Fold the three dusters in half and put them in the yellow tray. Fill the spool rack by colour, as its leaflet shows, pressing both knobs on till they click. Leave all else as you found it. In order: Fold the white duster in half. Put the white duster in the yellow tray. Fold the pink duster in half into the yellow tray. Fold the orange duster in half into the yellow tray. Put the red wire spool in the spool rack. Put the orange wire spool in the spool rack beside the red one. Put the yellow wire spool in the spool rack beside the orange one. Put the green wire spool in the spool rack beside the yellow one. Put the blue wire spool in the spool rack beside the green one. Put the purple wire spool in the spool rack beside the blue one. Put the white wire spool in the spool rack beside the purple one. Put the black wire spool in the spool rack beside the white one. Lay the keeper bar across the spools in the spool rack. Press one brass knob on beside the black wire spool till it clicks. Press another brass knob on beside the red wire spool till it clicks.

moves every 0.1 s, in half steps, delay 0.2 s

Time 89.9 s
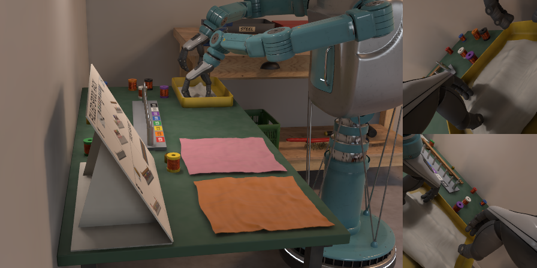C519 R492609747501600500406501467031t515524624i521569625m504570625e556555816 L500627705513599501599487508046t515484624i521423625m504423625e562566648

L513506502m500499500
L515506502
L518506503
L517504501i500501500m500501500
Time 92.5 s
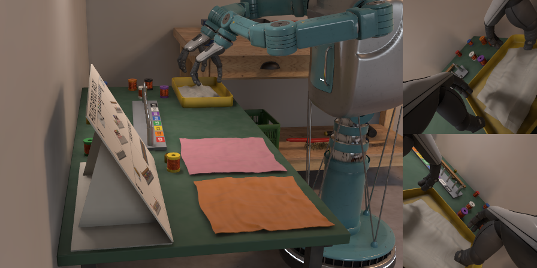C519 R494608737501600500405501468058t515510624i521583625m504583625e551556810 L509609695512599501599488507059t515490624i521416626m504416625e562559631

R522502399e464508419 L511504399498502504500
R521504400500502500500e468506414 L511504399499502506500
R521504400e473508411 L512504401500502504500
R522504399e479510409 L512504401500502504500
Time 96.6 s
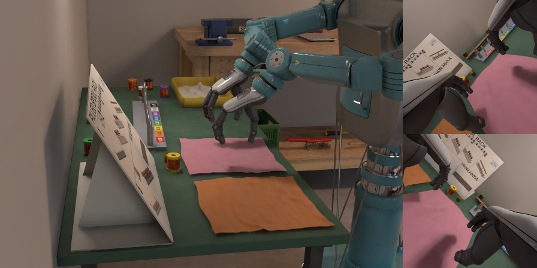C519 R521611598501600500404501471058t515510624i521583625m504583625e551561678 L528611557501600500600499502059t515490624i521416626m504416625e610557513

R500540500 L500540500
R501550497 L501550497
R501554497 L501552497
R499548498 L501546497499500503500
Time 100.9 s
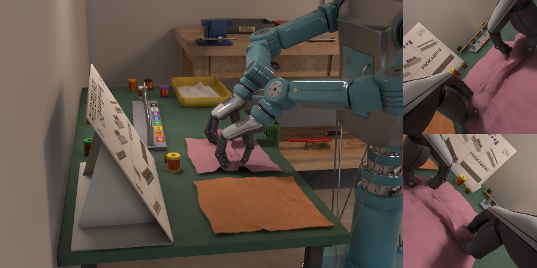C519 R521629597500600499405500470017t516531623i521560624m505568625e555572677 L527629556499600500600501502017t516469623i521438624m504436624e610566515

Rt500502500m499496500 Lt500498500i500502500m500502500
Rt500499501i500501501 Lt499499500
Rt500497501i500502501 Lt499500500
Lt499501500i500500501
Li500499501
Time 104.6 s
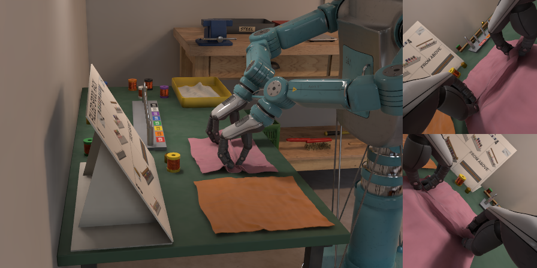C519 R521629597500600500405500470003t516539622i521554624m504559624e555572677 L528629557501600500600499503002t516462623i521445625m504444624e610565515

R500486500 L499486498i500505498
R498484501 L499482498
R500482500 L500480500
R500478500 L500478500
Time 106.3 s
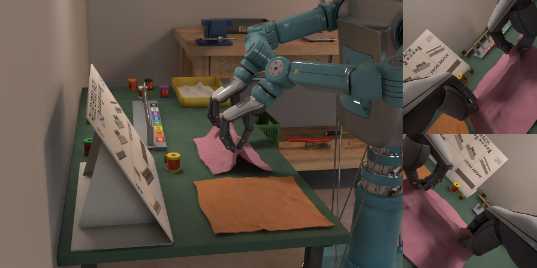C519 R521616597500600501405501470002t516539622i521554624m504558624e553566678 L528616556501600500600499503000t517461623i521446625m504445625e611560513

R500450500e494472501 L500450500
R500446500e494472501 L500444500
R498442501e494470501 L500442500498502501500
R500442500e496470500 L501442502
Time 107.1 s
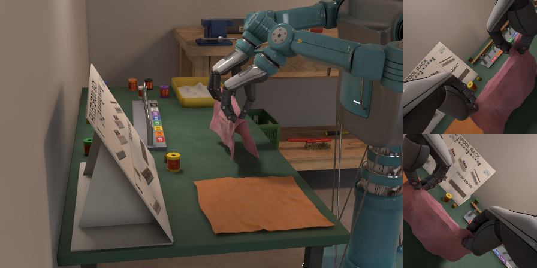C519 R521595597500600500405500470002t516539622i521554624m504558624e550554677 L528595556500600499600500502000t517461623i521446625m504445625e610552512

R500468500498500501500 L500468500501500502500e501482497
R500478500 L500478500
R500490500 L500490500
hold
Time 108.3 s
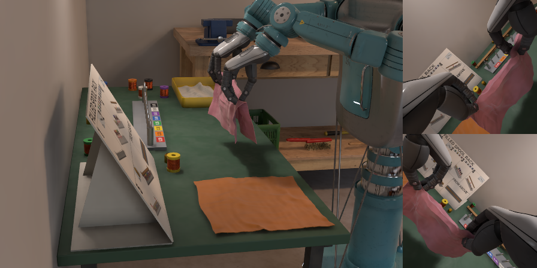C519 R521585597500600500405500470002t515539622i521554624m504558624e550550677 L528585556500600500600500502000t517461623i521446625m504445625e609548512

B499478500
B499466500
B499455500
B498447500
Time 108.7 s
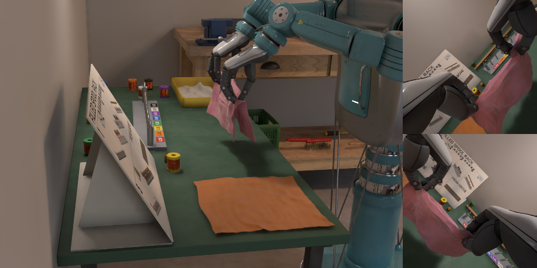C519 R520585601500600500405500470002t515539622i521554624m504558624e549550681 L527585560500600500600500502000t517461623i521446625m504445625e609548517

B498441501
B498438501
B498437500
B498439500
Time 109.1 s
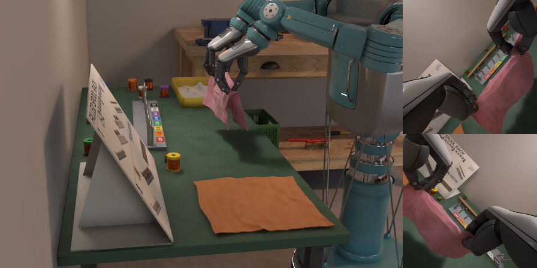C519 R517585623500600500405500470002t515539622i521554624m504558624e545550703 L523585583500600500600500502000t517461623i521446625m504445625e605548539

B498443500
B498449500
B499458500
B499468501
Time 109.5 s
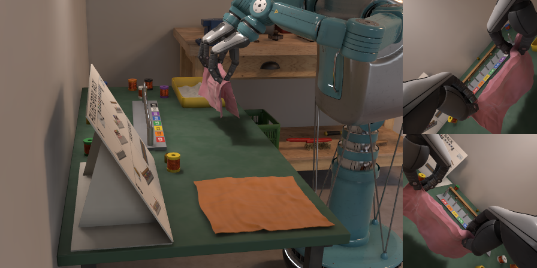C519 R512585650500600500405500470002t515539622i521554624m504558624e541550730 L519585610500600500600500502000t517461623i521446625m504445625e601548565

B499480501
B500492500
hold
hold
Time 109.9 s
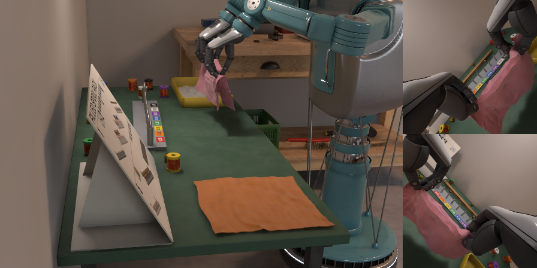C519 R510585665500600500405500470002t515539622i521554624m504558624e538550745 L517585625500600499600500502000t517461623i521446625m504445625e598548580

hold
hold
hold
hold
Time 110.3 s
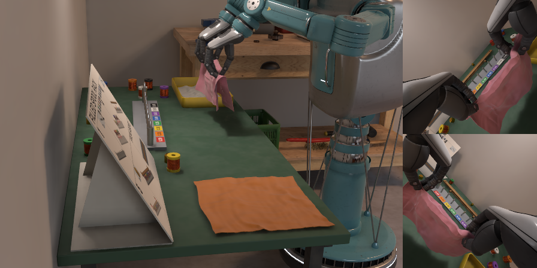C519 R510585665500600500405500470002t515539622i521554624m504558624e538550745 L516585624500600500600500502000t517461623i521446625m504445625e598548580

hold
hold
hold
hold
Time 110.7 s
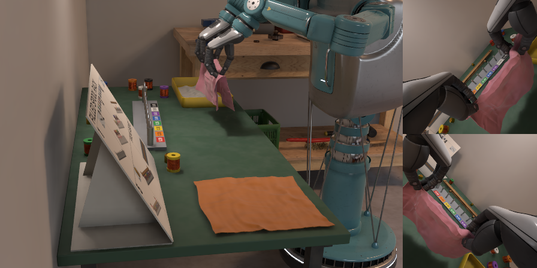C519 R510585665500600500405500470002t515539622i521554624m504558624e538550745 L516585624500600500600500502000t517461623i521446625m504445625e598548580

hold
hold
hold
hold
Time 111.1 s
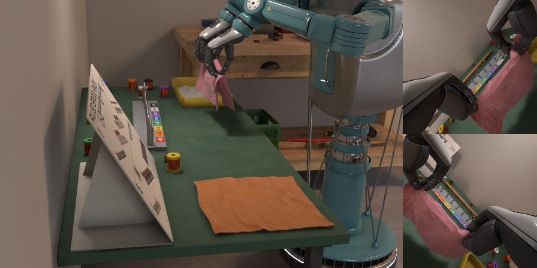C519 R510585665500600500405500470002t515539622i521554624m504558624e538550745 L516585625500600500600500502000t517461623i521446625m504445625e598548580

R503500508 L501500509
R505500520 L505500520
R507502534501500497500 L508500532501500497500
R509502541 L509502541
R511502548501500497500 L512502549501498497500
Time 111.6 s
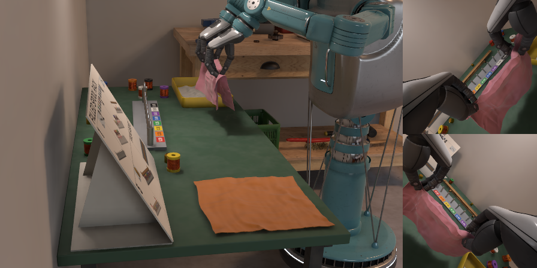C519 R510585667500600500405500470002t515539622i521554624m504558624e538550747 L517585626500600500600500502000t517461623i521446625m504445625e598548581

R512502554501498497500 L515502554501498497500
R511502556501498494500 L514500557501500497500
R511500556 L513500555501500497500
R513500555 L513502555500500496500
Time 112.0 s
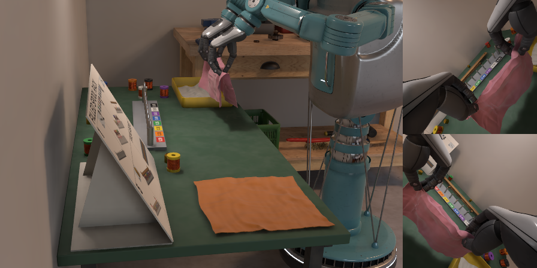C519 R512585676501600500405501469002t515539622i521554624m504558624e536552756 L519585636502600500600498503000t517461623i521446625m504445625e593548584

R513502555501500497500e500500554 L513502555
R513502555501500494500 L514502557501500497500e469492526
R513502555 L513502555502498496500
R513502555502500496500 L513502555
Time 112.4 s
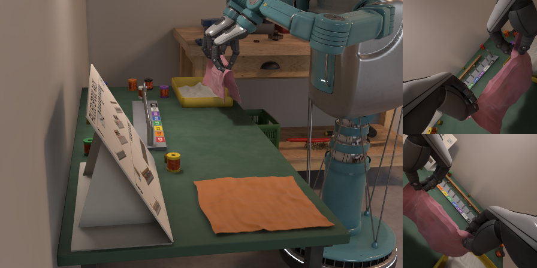C519 R515585688504600500405503469002t515539622i521554624m504558624e536553768 L522585648504600500600496503000t517461623i521446625m504445625e586548589

R513502555501498497500 L513502555501500497500
R512502554501498497500 L513502555500500496500
R513502555501500494500 L514500557
R511502556501500494500 L514500557501500497500
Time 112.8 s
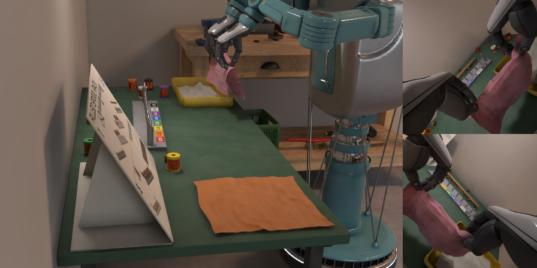C519 R518586700506600501405506469002t515539622i521554624m504558624e538554779 L525586660506600501600494504000t517461623i521446625m504445625e580547595

R511500556 L513502555501500497500
R513502555501498497500 L513502555501498497500
R512502554 L513502555501498497500e472492543
R512502554502500496500 L513502555501500497500
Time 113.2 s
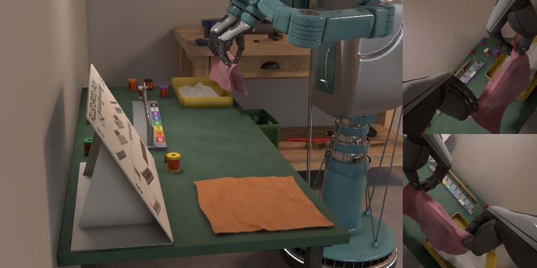C519 R521586712509600501406508468002t515539622i521554624m504558624e541555790 L528586671508600501600492504000t517461623i521446625m504445625e573547603

R513500555501500494500 L513500555502500496500
R513502555 L514502557
R513502555501500497500 L514502557500498496500
R513502555501500497500e535488553 L514502557500500496500
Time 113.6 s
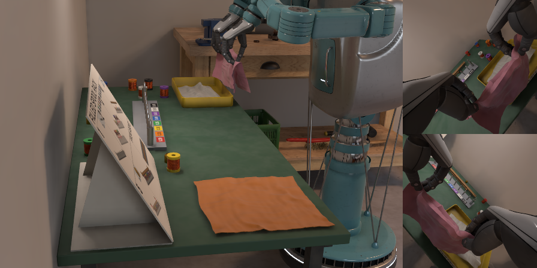C519 R524586723511599502406511468002t515539622i521554624m504558624e546555801 L531586683511599502599489505000t517461623i521446625m504445625e568546612

R511500556502498496500 L515502554501500497500
R513502555501498494500i500498500 L515502554501500497500
R512502554 L513500555501500497500e487492551
R513502555501500497500m500499500 L514502557501498497500e488480550
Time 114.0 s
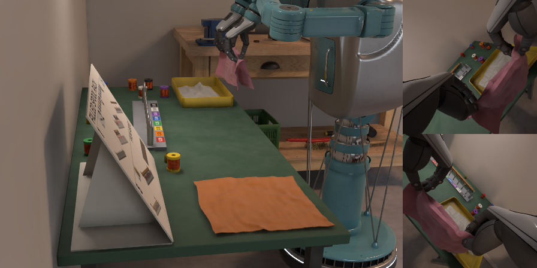C519 R526587735513599502406513467002t515539622i521554624m504558624e554553813 L534587695513599502599487505000t517461623i521446625m504445625e563546623

R513502555501500497500i499497499 L513502555501498497500e491472550
R512508554500500496500t501503500 L513508555501500497500e493482549
R511516552500500496500 L513514551502500496500e493502546
R510530539501498497500i500497499m500499500 L512530538e496528535
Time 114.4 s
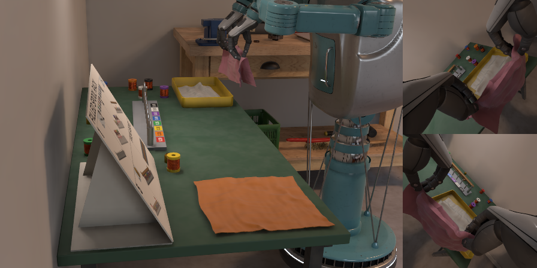C519 R529587746515599503407515467002t515539622i521554624m504558624e564551823 L538587707515599502599484506000t517461623i521446625m504445625e561543634

R505542523t501504499 L505544523
R491548508i500496499 L491548508
R476546499m500499500 L476544499
R460534492t501504499 L459534490
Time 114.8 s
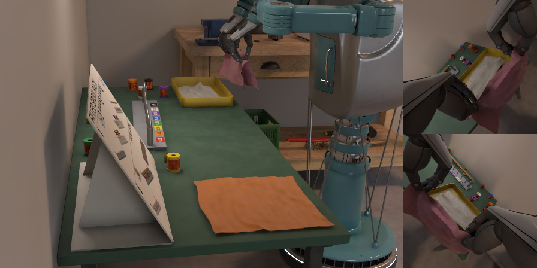C519 R531593755517598503408517466001t515539623i521554624m504557624e573550829 L540593715517598503598483506000t517461623i521446625m504445625e560546642

R451524490m500498500 L450526488
R454518491t501505499i500496499 L455518488
R461514491 L461514491
R472510494i500495499 L472510494
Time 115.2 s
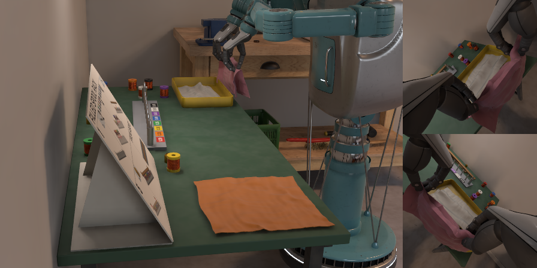C519 R524600754517598503408517466001t515539623i521554624m504556624e570554827 L532601714517598503598482506000t517461623i521446625m504445625e560551641

R481508495t501506498m500498500 L481508495
R489504497i499494498 L490504499
Rt501507498
hold
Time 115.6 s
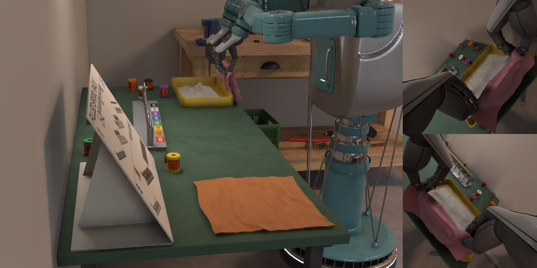C519 R518603752517598503408517466001t515539623i521553625m504556624e567556824 L526603713517598503598483506000t517461623i521446625m504445625e560552641

Ri500494498
Rm500498499
hold
hold
hold
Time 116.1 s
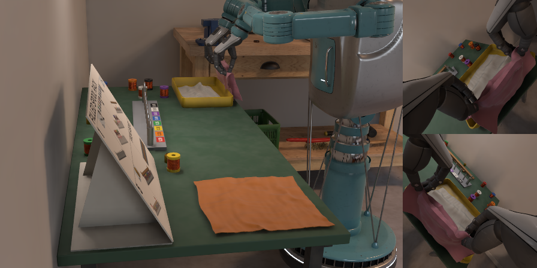C519 R517603752517598503408517466000t515539624i521553625m504554624e566556824 L525603713517598503598483506000t517461623i521446625m504445625e560552641

R496502500 L494502499498500501500
R489506497501500502500 L489506497
R482512497499500503500 L482510494499500503500
R476514496500502504500 L477514493
R472516494500502504500 L472516494499500506500
R470518493499500506500 L470518493499500506500
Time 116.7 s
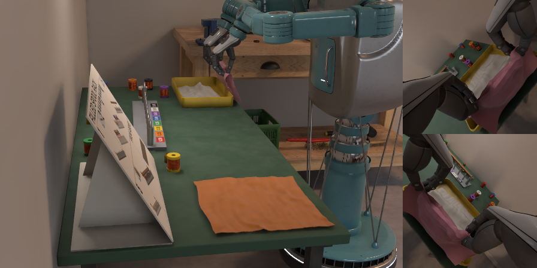C519 R515604752516599503407516466000t515539624i521553625m504554624e565557823 L523604712516599503598484506000t517461623i521446625m504445625e560552641

R469518496 L469520491499500506500
R468518494499500506500 L470520493
R468518494499500506500 L470518493499500506500e499502506
R470518493499500506500 L467518492e499500506
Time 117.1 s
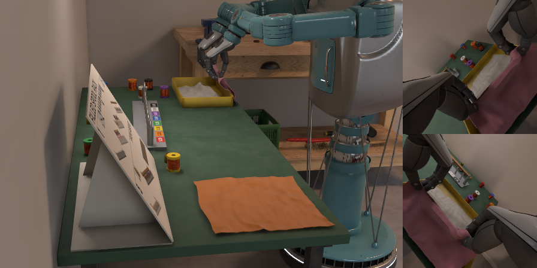C519 R509608751513599502407513466000t515539624i521553625m504554624e563560821 L517608711513599502599487507000t517461623i521446625m504445625e560554642

R470518493499500506500 L467516492499498506500
R468518494501500506500 L470518493499500506500
R468518494501500506500 L471518495500500507500
R468518494499500506500 L468518494500500507500
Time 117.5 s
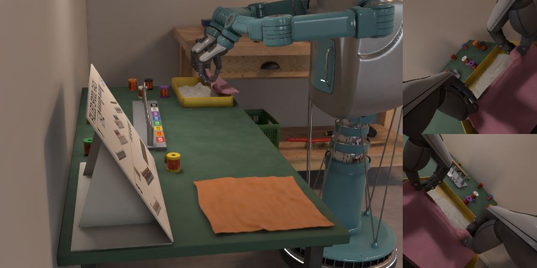C519 R502612749510600501406510466000t515539624i521553625m504554624e561562818 L510612709510599501599490507000t517461623i521446625m504445625e560555643

R468518494499500506500e490504487 L467518492e503518508
R469518496499500506500 L469518491499500506500e505526509
R470518493499500506500 L470518493499500506500e504524510
R470520493499500506500 L470518493499500506500e502516511
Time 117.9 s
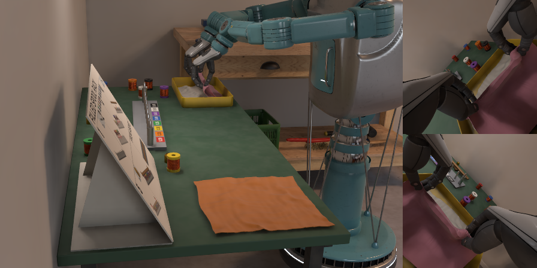C519 R495616748506600501406506466000t515539624i521553625m504554624e558564815 L503616708506600501600494507000t517461623i521446625m504445625e561558645

R468520494499500506500 L468520494500500504500e503510512
R470518493499500506500 L470520493500500504500
R475516494 L474518492500500504500
R479516497499500503500 L480516494
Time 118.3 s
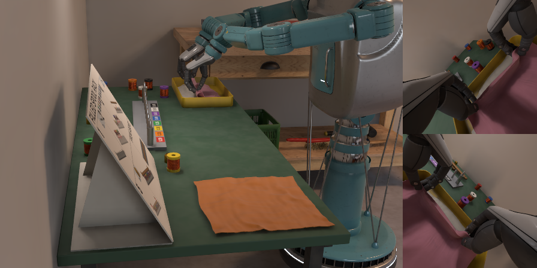C519 R488620746502600501406502466000t516539624i521553625m504554624e556566811 L497620706503600500600497507000t517461623i521446625m504445625e561562647

R483512499 L483512496499500503500
R489508497 L489508497
R494504499501500502500
hold
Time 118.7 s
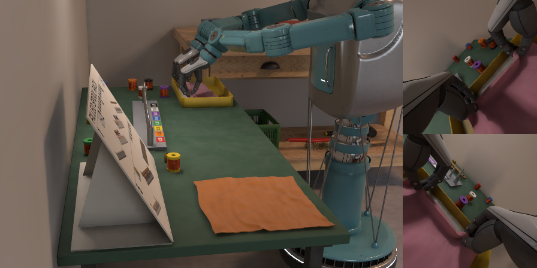C519 R484623745500600500406500466000t516539624i521553625m504554624e555568808 L492623705501600500600499507000t517461623i521446625m504445625e562563650

L500500500
hold
hold
Rt500506498i499495498m499500500 Lt499496499i499503499
Rt500500499i500502500m500505501 Lt499502500i500498500m500497500
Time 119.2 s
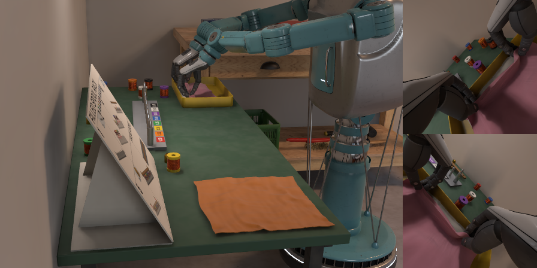C519 R483623745500600500406500466000t516539624i521553625m504554624e554568808 L491623705500600500600500507000t517461623i521446625m504445625e562563650

R498500501t500492500i500509500m500509501 Lt499508501i500491501m500491500
Rt500490501i500512500m500511501 Lt499510501i500489500m500490500
Rm500510501 Lt499509501m501491500
Rm500508501 Li500496500m501493501
Rm500506501 Lm501494501
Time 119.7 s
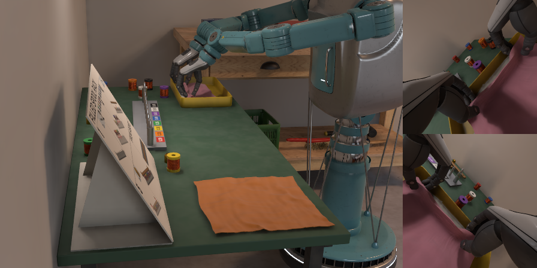C519 R483623745500600500406500466015t515531624i521562625m504561625e554568808 L492623705500600500600500507016t515469624i521438625m504438625e562563650

Rm500505501 Lm500496501
hold
hold
Rm500501500 Lm500501500
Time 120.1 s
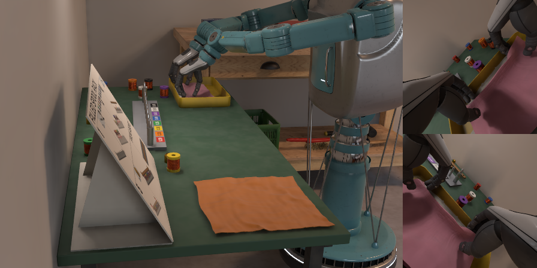C519 R483623745500600500406500466023t515528624i521566625m504568625e554568808 L491623705500600500600500507023t515472624i521435625m505432625e562563650

Rm500498500 Lm500502499
Rm500497500
Rm500497500 Lm500502500
R500496500 L500496500
R500490500 L500490500
R500480500 L500480500
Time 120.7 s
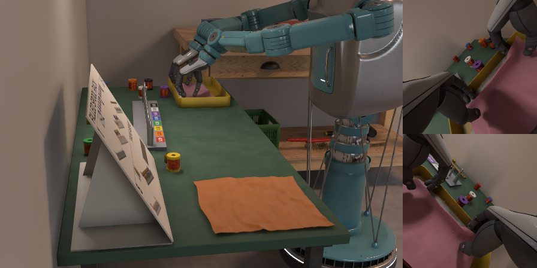C519 R483623745500600500406500466023t515528625i521566625m504566626e554568808 L491623705500600500600500507023t515472624i521435625m504434625e562563650

R500470500 L500470500
R501462502 L500462500
R501458502 L499460498
R500460500 L500460500
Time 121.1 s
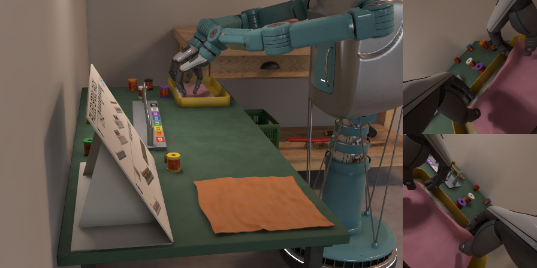C519 R483620745500600500406500466022t515528625i521566625m504566626e554567808 L491620705500600500600500507022t515472624i521435625m504435625e561562649

R499464498 L500464500
R500472500 L500472500
R500480500 L500480500
R500488500 L500486500
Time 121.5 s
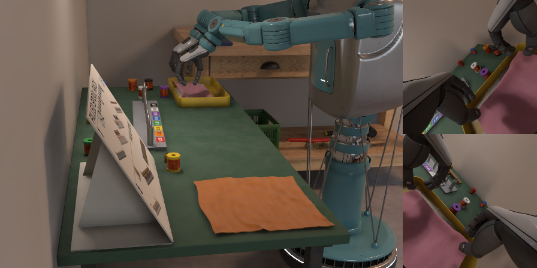C519 R483611745500600500406500466022t515528625i521566625m504566626e554564809 L491611705500600500600500507022t515472624i521435625m504435625e561558648

hold
hold
hold
R508500486t500494500i500505500m500505500 L508502486t500506500i500493500m500494500e499494479
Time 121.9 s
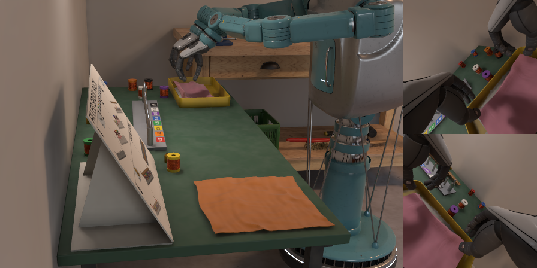C519 R483608745500600500406500466022t515528625i521566625m504566626e553563809 L491608705500600500600500507022t515472624i521435625m504435625e560556648

R518500468t500489500i500511500m500511500 L519500470t500512500i500488500m500488500
R530500446t500484500i500516500m500516500 L528500447t500516500i500483500m500483500
R537500435t500487500i500513500m500513500e484504474 L536500433t500513500
R544500423e479506466 L543500422
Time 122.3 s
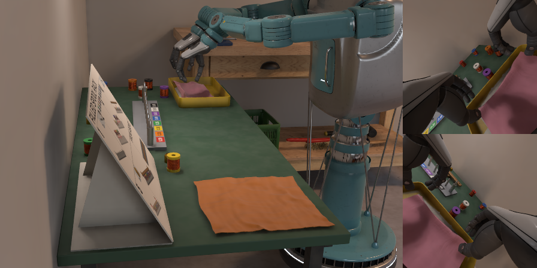C519 R484608742500600500406500466032t515524625i521570625m504570626e553563808 L493608702500600500600500507033t515477624i521429625m504429625e560556644

R549498416e475510456 L551500415
R552500409e475514448 L552500409i500499500
R552498409e475514440 L552500409
R552498409e474514436 L552500409
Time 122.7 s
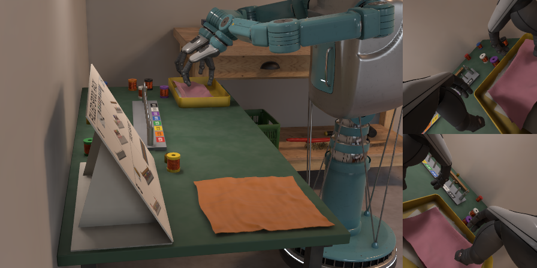C519 R493608727500600501406500466057t515511625i521583625m504583626e548565801 L502608686500600500600500507057t515489624i521417625m504417625e564556624

R551500412e477512432 L551502412
R550500410e480512426 L550500410
R550500410e484510421 L550500410
R550500410499500498500e487510419 L552500409
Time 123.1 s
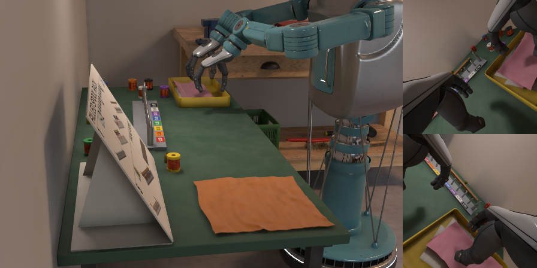C519 R504608708500600500406500466057t515511625i521583625m504583626e543568788 L513608667500600500600500507058t515490624i521417625m504417625e573556604

R551498412e491508416 L551500412
R553500411e495508412 L551500412
R550500413e502504412 L550500413
R544498423e505502421 L543500422
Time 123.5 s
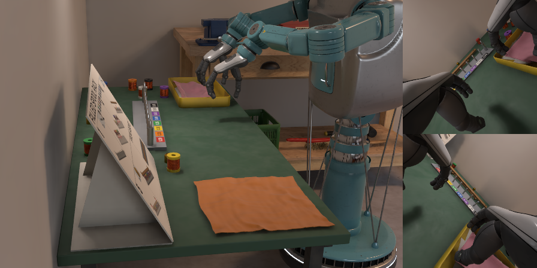C519 R515608689500600500406500466057t515511625i521583625m504583626e540570770 L523608648500600500600500507058t515490624i521417625m504417625e588555588

R538498436e507500435 L537500435500502500500
R527500453 L527500453
R518500465 L518500465
R510500482 L510500482
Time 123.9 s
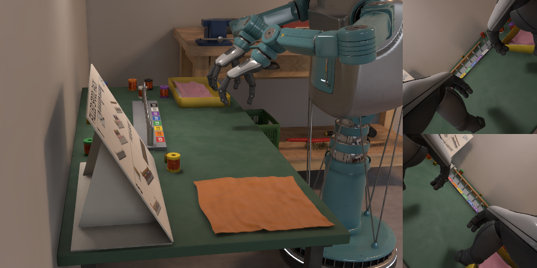C519 R524608673500600500406500466057t515511625i521583625m504583626e541571754 L533608632500600500600500506058t515490624i521417625m504417625e605553577

hold
hold
hold
B500502500
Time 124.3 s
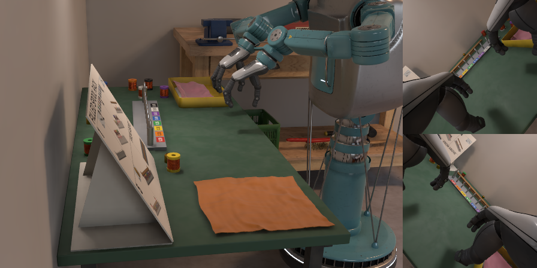C519 R527608668500600500406500466057t515511625i521583625m504583626e542571749 L535608627500600500600500506058t515490624i521417625m504417625e610552575

B501507500
B502515500
B503523500
B505530500
